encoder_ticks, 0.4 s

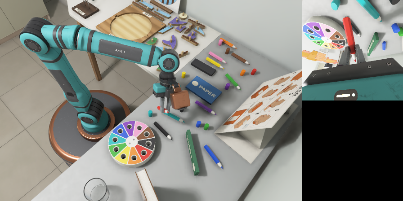R joints -12 -13 112 -31 79 67, 550 -11 150, 15 -49 -86, 78 60 -20, 19. Base. Camera 704 -513 1027, -22 50 -84, 92 39 -1
1910,1905,3319,1692,2951,2812,19,0,0,2048

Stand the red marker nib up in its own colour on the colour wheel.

1939,1879,3377,1480,2924,2981,13,0,0,2048
